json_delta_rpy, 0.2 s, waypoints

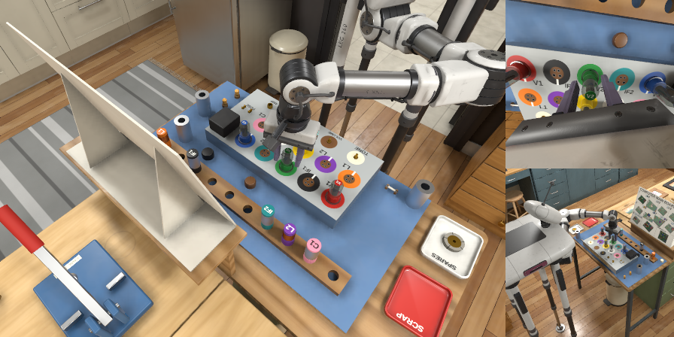R 706 40 960, 0 0 -100, 34 -94 0, 41. Base. Camera 1123 299 1572, -45 -39 -80, -66 75 0

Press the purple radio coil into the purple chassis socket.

{"arm": {"position": {"x": 0.1, "y": 0.1, "z": 4.1}, "rotation": {"roll": 0.0, "pitch": 0.1, "yaw": 0.0}}, "base": {"forward": -0.1, "left": -0.2, "turn_left": 0.0}}
